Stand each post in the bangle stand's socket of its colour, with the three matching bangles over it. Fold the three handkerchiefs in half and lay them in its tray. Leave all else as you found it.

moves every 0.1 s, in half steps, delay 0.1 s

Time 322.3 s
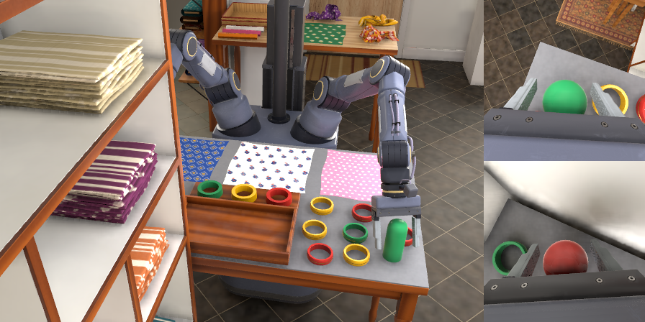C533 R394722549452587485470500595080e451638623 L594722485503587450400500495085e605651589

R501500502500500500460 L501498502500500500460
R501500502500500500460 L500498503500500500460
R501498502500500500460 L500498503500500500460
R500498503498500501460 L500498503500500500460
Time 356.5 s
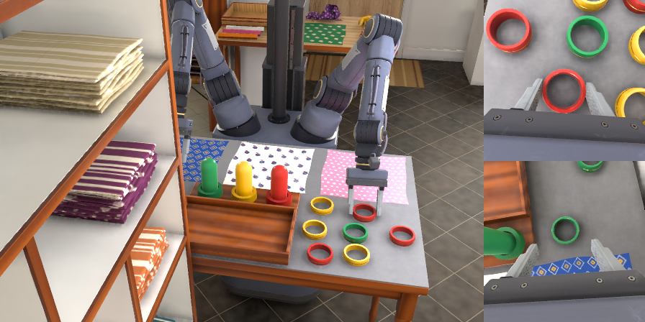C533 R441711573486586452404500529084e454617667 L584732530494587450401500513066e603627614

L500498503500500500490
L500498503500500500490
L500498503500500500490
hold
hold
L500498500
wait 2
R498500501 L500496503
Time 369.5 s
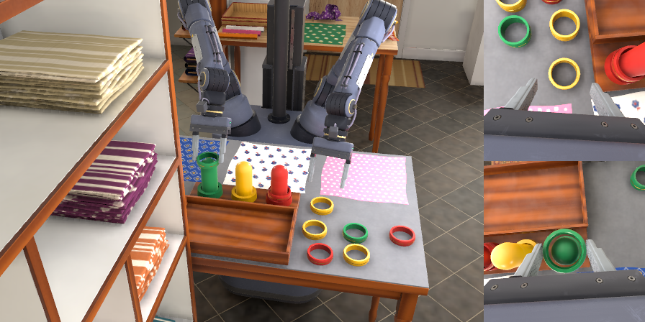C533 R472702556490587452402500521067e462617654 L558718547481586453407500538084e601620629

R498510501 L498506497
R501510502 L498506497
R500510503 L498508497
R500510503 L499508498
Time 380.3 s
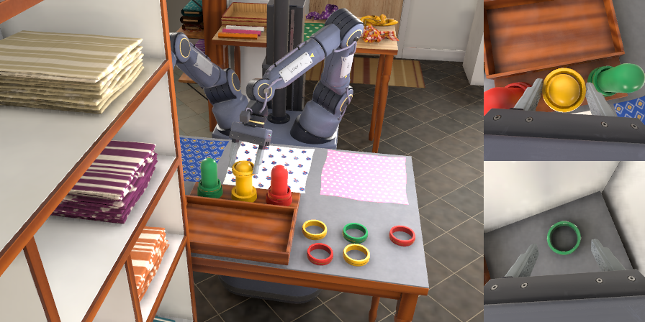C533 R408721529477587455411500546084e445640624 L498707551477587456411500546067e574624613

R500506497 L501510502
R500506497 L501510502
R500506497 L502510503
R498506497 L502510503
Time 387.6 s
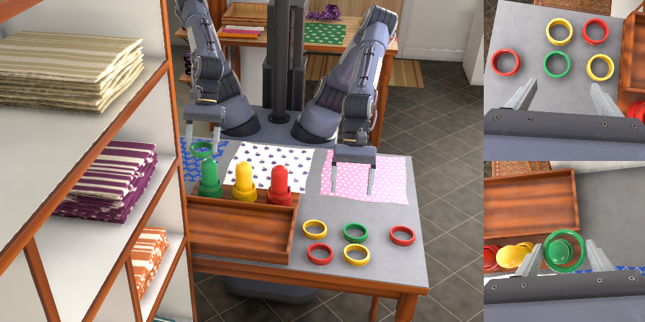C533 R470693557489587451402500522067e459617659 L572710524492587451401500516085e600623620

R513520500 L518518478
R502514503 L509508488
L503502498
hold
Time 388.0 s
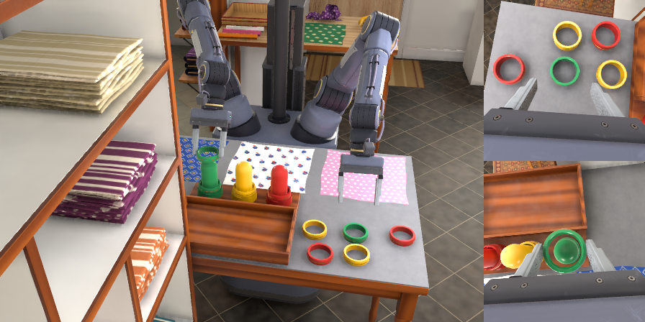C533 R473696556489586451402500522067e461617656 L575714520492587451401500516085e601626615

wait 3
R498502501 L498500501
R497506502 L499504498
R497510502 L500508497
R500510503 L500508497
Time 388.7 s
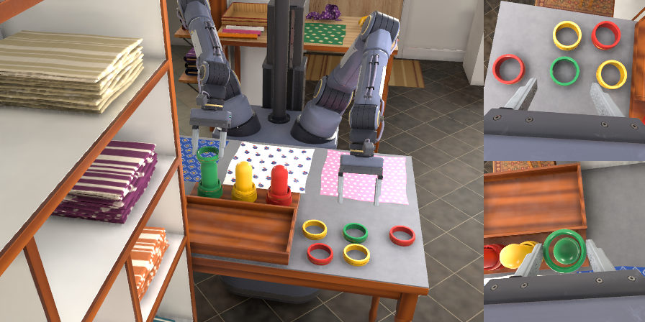C533 R472697556489587451402500522067e461617656 L575715519492587451401500516085e600627614

R500510503 L498506497
R500510503 L498506497
R500510503 L498506497
R500508503 L499508496
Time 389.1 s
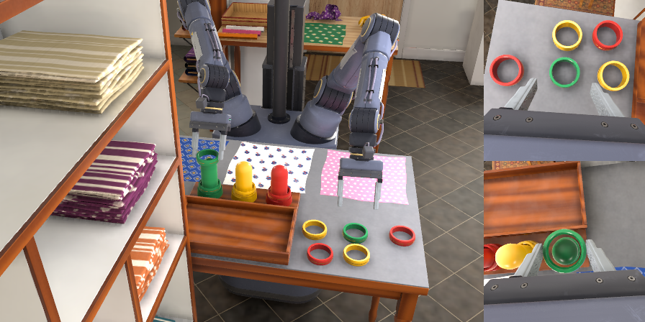C533 R472700556489587451402500522067e461617655 L575717519492587451401500516085e600627613

R500508503 L499508496
R500510503 L500508497
R500510503 L499506498
R500510503 L498506497
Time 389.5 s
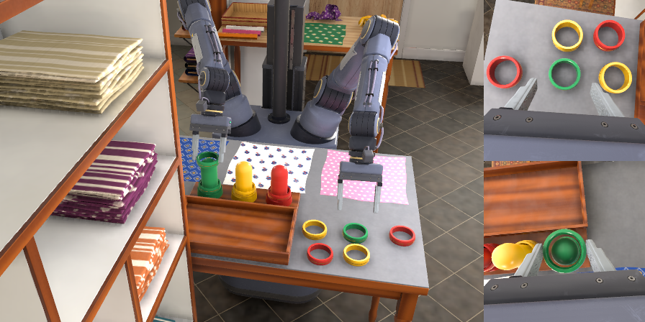C533 R472702556489586451402500522067e461617654 L575719517492587451401500516085e600628611

R498510501 L498506497
R498510501 L499508496
R500510503 L499508496
R501510502 L499508498
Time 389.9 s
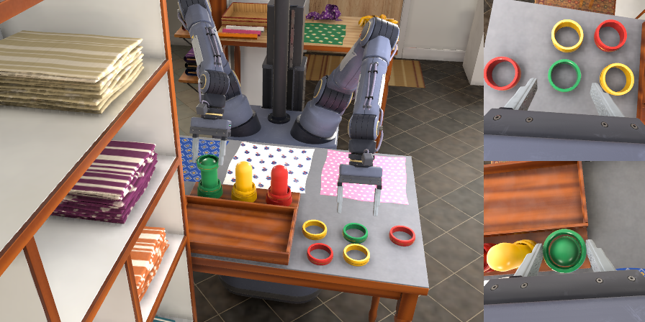C533 R472704556489587451402500522067e462618653 L575721516492587451401500516085e599629610

R501510502 L499506498
R500510503 L498508497
R500510503 L499508496
R500508503 L499508496
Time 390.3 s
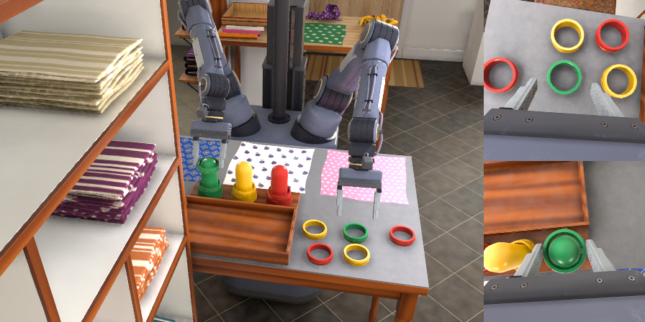C533 R472707556489586451402500522067e462618652 L574723515492587451401500516085e599630608

R501508502 L500506497
R501510502 L499506498
R500510503 L498506497
R498510501 L498508497
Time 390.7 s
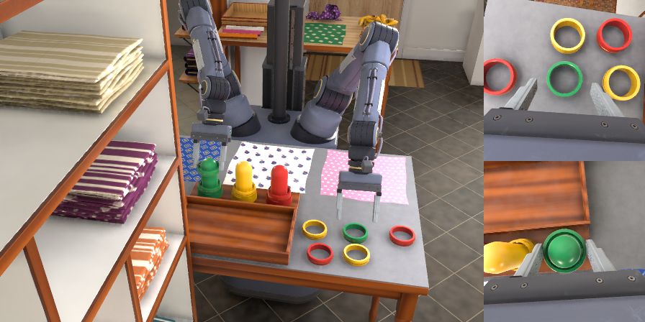C533 R472709556489586451402500522067e463618651 L574724514492587451401500516085e599631606

R498510501 L499508496
R500510503 L499508496
R500510503 L498506497
R500510503 L499506498
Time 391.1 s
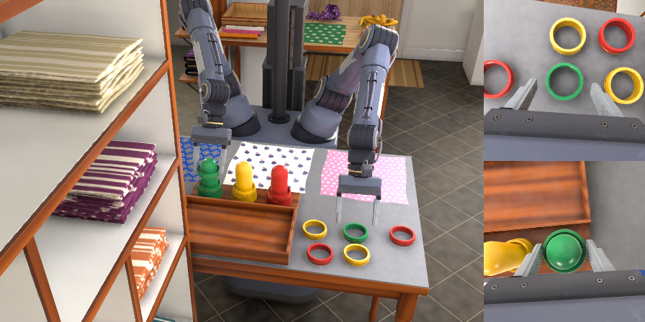C533 R472711556489586451402500522067e463618650 L574727513492587451401500516085e598632605

R500510503 L499508498
R500510503 L499508496
R501508502 L499508496
R500508500 L498506497
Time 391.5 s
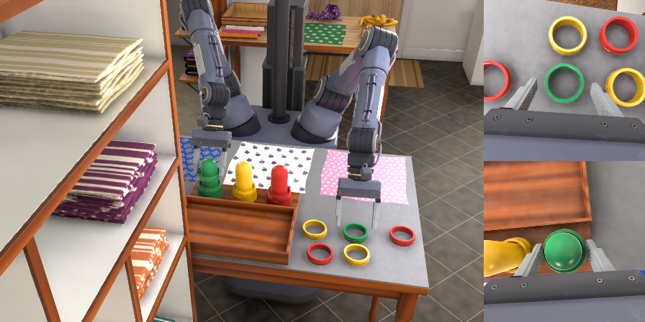C533 R472714556489586451402500522067e464619649 L574728512492587451401500516085e598633603

R498510501 L498506497
R500510503 L498506497
R500510503 L499508496
R500510503 L499508496
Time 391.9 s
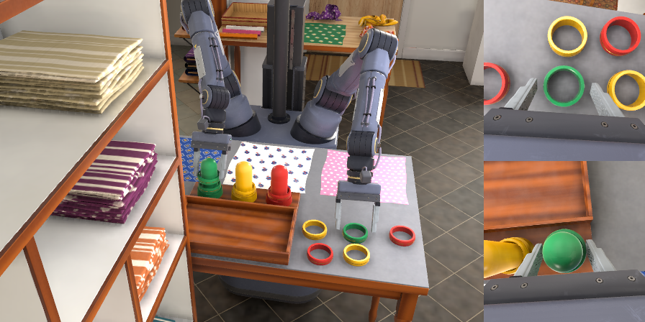C533 R472716556489586451402500522067e465619647 L574730511492587451401500516085e597634602

R500510503 L498508497
R500510503 L499506498
R501508502 L499504498
hold
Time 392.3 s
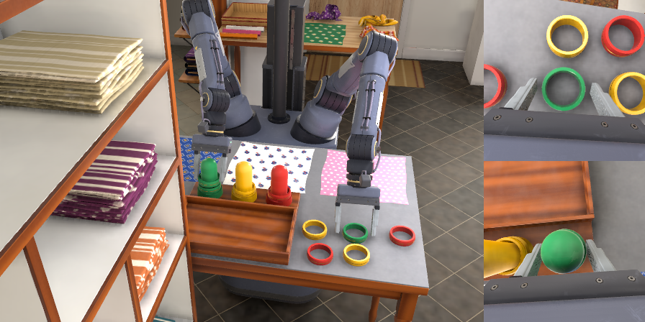C533 R472719556489586451402500522067e465619646 L573732510492587451401500516085e597636600

L500500500
hold
hold
R498498501500500500517
hold
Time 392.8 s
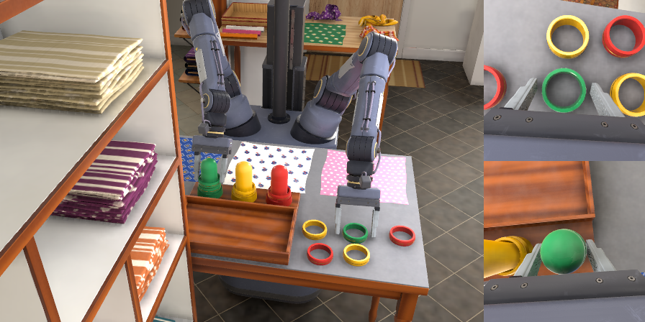C533 R472719556489587451402500522067e466620645 L573733509492587451401500516085e597636599

hold
hold
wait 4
L500498503502500499460
L500498503502500499460
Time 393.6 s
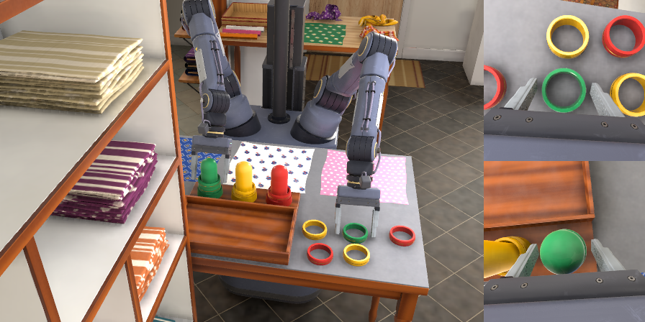C533 R472719556489587451402500522084e465620645 L573733509492587451401500516085e596636599

L500498503500500500460
L500498503498500501460
L500498503500498500460
L500498500500500500490
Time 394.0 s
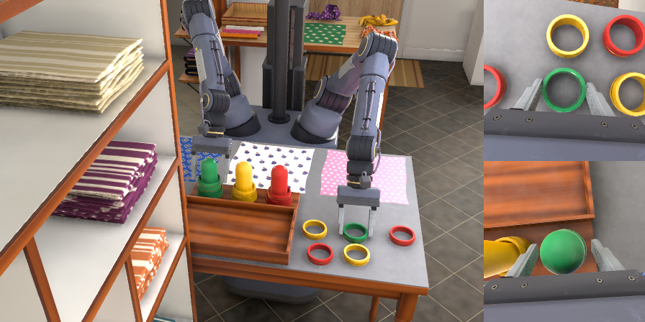C533 R472719556489587451402500522084e465620645 L573733510492587451401500516067e597636600

L500498500500500500490
L501498502500500500490
hold
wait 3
R501488507 L498480501
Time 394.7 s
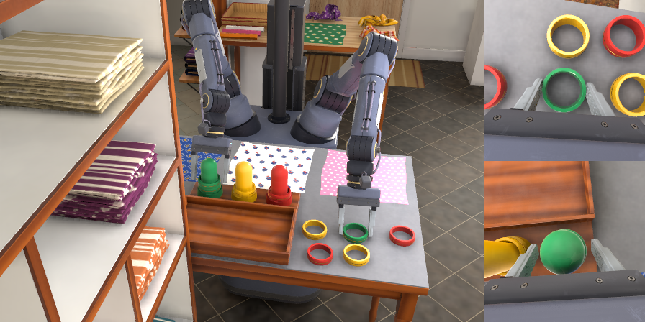C533 R472719556489587451402500522084e465620645 L573733509492587451401500516067e596636599

R503474513 L500458503e511490514
R504464518 L498438504
R503460520 L499430506
R502452522 L487422513500506500500
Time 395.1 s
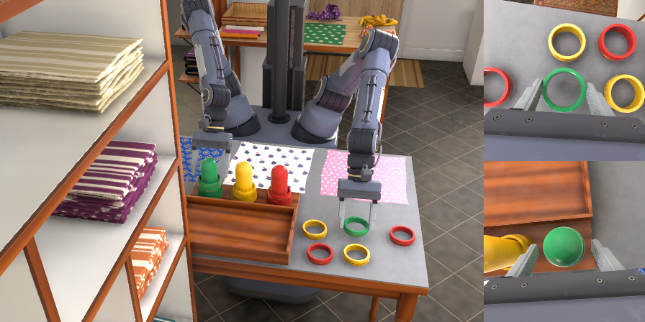C533 R473715558489586451402500521084e464618649 L573726510492587451401500516067e598634603

R504446525 L475418527500514500500
R504442528 L460430544500522500500
R500444533502504499500 L450444556500528500500
R489452539503512498500 L444452564500530500500
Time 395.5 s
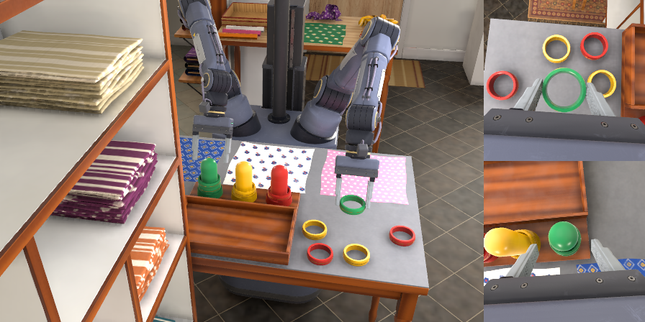C533 R474702564489587451402500522084e460616662 L567708516487587452404500527067e601627614

R479464544506516495500 L442454565500530500500
R472478545508520494500 L440456567501532502500
R470490543508522494500 L441458564501532502500
R469494542509522495500 L438460561500530500500
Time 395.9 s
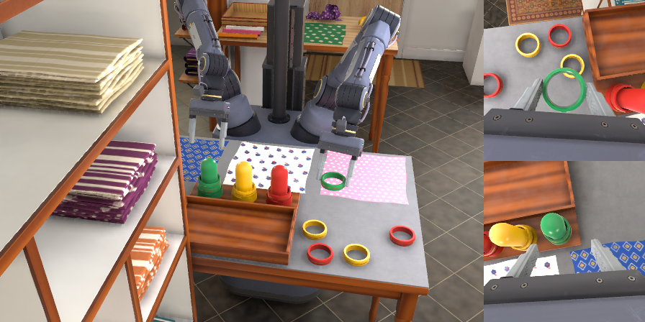C533 R470696572487589455405502532084e457616668 L556700528477587456411500546067e602624621

R469494542509522495500 L433464557500526500500
R469496542508522494500 L425474551500520500500
R471496541508522494500 L419482543500514500500
R469496539508522494500 L413492532500508500500
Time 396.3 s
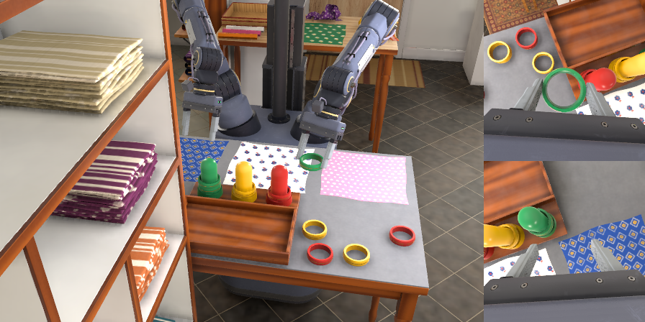C533 R464695580484592463412504547084e455616674 L542693540469587461421500562067e602621626

R469494542509522493500 L408496526
R469496542509522493500 L408500521
R471494541509522495500 L408500521
R471494541509522495500 L409502520
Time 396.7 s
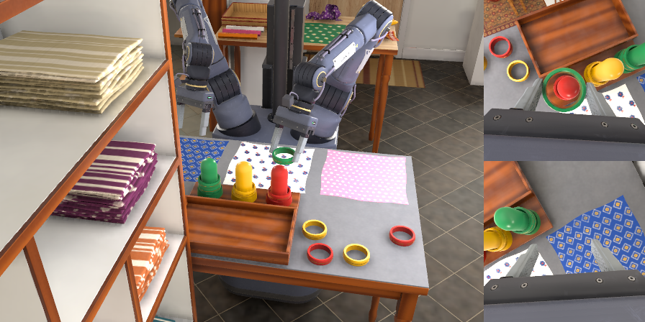C533 R457694589484595472421505561084e452617679 L523692546468587462424500564067e596621622

R471494541508522494500 L412500520
R471494541508522494500 L412500520
R472494542508522494500 L410500522
R474496541509520495500 L410502522e442514471
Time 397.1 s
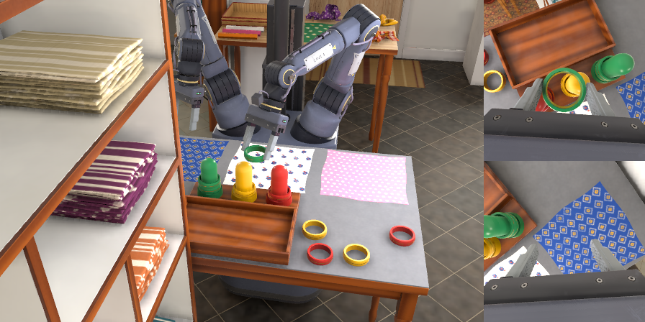C533 R451693597484597480432504573084e451618684 L504693550468587462424500564067e585622616

R475496540509520495500 L410502522
R477494533506518495500 L414500519
R479494532506518495500 L416500519
R482496529506516495500 L428502518
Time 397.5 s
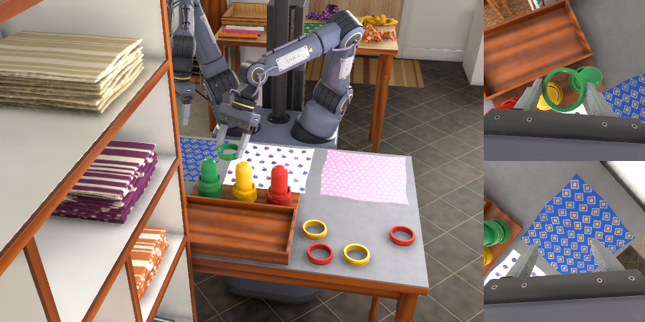C533 R445693605486598488443502582084e450619689 L485693554468587462424500564067e572625611

R486496524505512496500 L441504515
R491496517504508499500 L466512509
R493498513503508500500 L485520504
R496498508 L497516502
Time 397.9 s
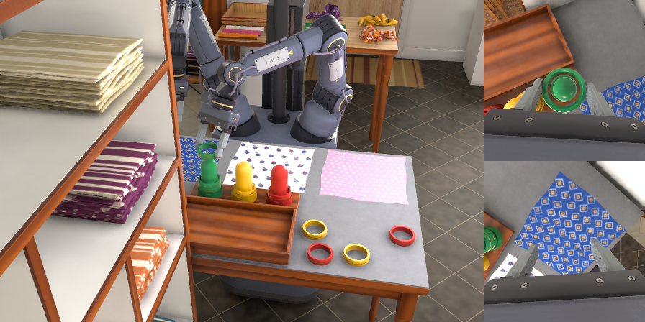C533 R441692610488599492451501587084e449620691 L472695557468587462424500564067e561628610

R501498504
hold
L503498500
hold
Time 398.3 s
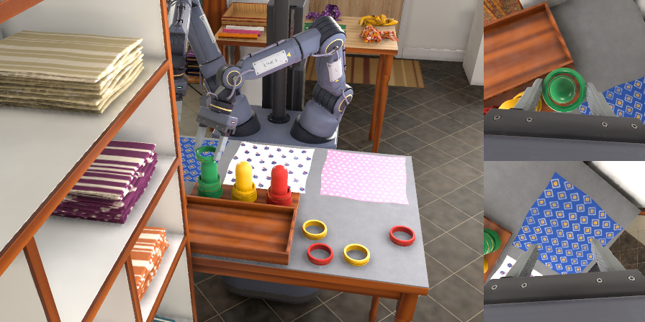C533 R441692611487599493453500588084e449620692 L471697557468587462424500565067e560628609

hold
hold
L503498500
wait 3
L504500502
L505506504
L504510502
L504510502
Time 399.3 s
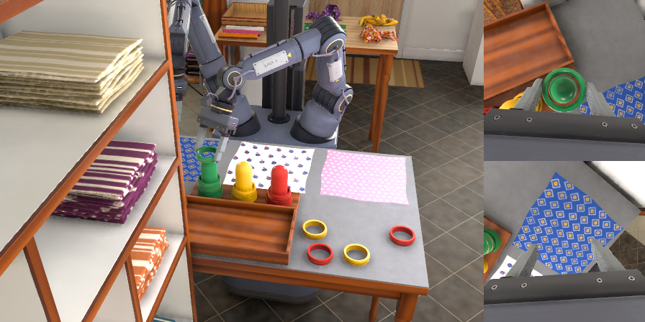C533 R441692611487599493453500588084e449620692 L472698557468587462424500565067e561628609

L503510500
L501508502
L501510502
L502508503
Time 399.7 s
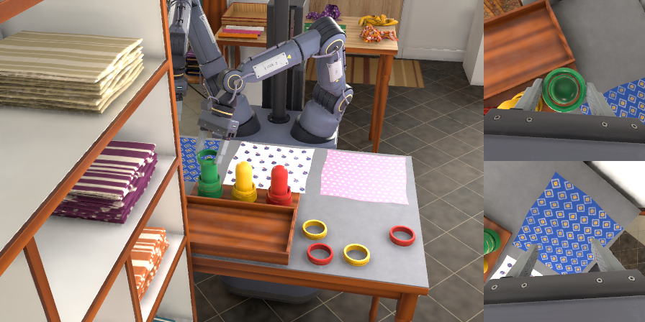C533 R441692611487599493453500588084e449620692 L472700557468587462424500564067e560629609

L502508503
L501508502
L501510502
L503510500
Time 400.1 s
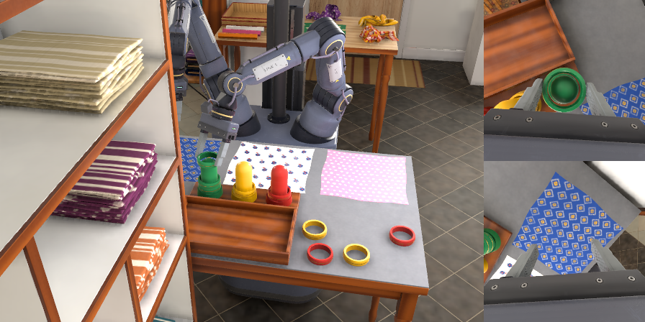C533 R441692611487599493453500588084e449620692 L472702557468587462424500564067e560629609

L503510500
L504510502
L502510503
L501510502
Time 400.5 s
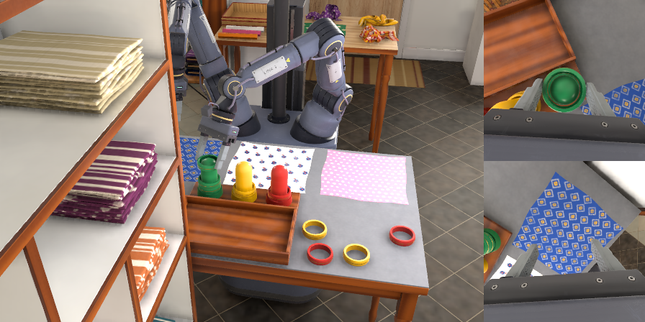C533 R441692611487599493453500588084e449620692 L472705557468587462424500565067e560629608

L501510502
L501510502
L501508502
L502508503
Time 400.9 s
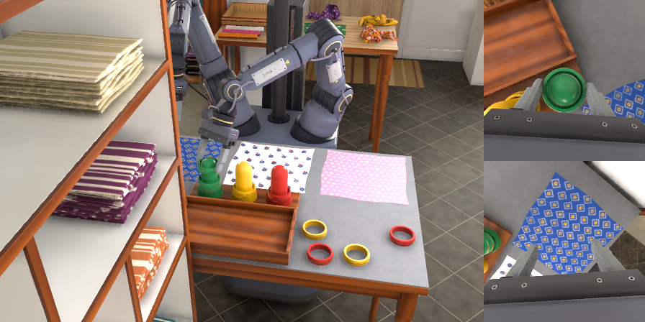C533 R441692611487599493453500588084e449620692 L472707557468587462424500565067e559630608

L504508502
L503510500
L501510502
L501510502
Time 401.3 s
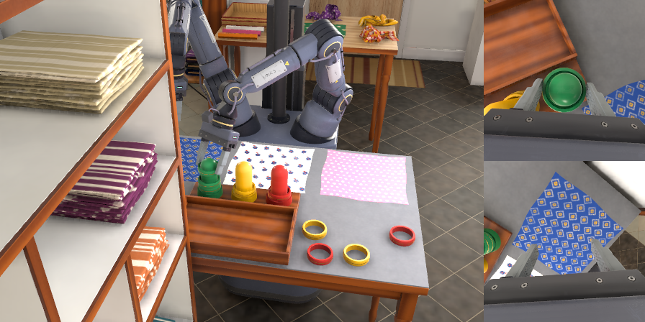C533 R441692611487599493453500588084e449620692 L472710557468587462424500565067e558630607

L501508502
L503510500
L503510500
L503510500
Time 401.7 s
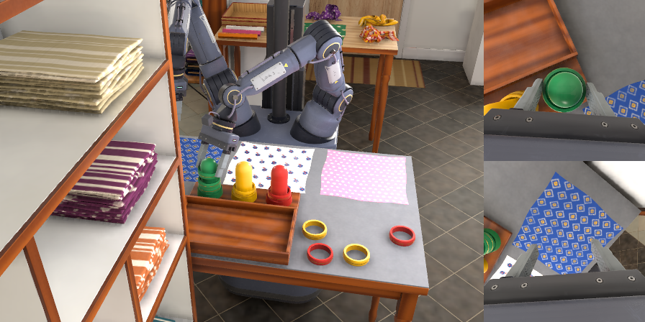C533 R441692611487599493453500588084e449620692 L472712557468587462424500565067e558631607

L502508503
L502510503
L501508502
L501504502
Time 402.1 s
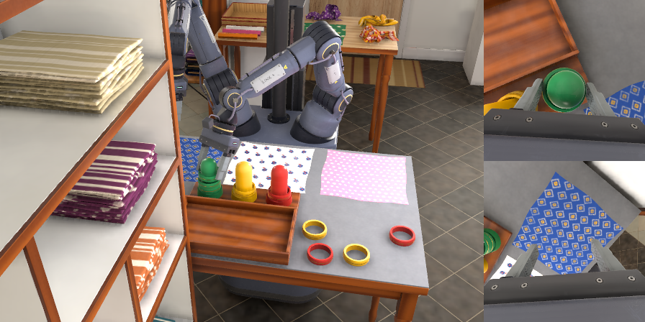C533 R441692611487599493453500588084e449620692 L472714557468587462424500564067e557631607

hold
R504498502
hold
L501498502500500500517
